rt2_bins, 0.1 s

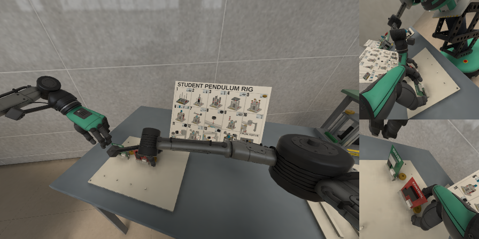R 510 166 786, 0 0 -100, 94 33 0, 38, tips 15 20 124, 24 73 125, 6 73 125, -10 40 66, -21 39 59. L 485 349 892, 1 -1 -100, 18 98 0, 38, tips 15 -20 125, 23 -74 125, 7 -73 126, -10 -41 66, -21 -39 60. Base. Head 6 21. Camera 203 10 1209, 81 10 -57, 10 -99 -3

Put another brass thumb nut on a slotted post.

0 128 128 128 128 128 128 156 128 129 128 128 127 129 128 127 128 128 128 128 128 128 128 128 128 128 128 128 128 155 128 128 128 128 128 128 128 128 128 128 128 128 128 128 128 128 128 128 128 128
